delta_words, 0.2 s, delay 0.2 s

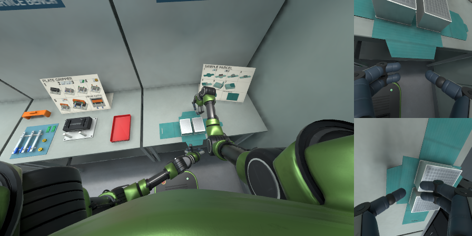R 158 807 521, -5 96 -27, 42 -22 -88, 25, tips 0 -22 130, 12 21 131, -12 21 131. L 131 872 232, 22 77 60, 96 -28 0, 44, tips 0 31 130, 12 -30 131, -12 -31 131. Base. Camera 892, 0 87 50, 100 0 0

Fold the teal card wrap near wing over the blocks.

R right 7 up 2 near 14 tipnear 2 cw 8 tipleft 18 close 1t500500500i500500500m500500500 L down 1 near 2 tipaway 0 close 1t500499500i500500500m500500500 B500500500
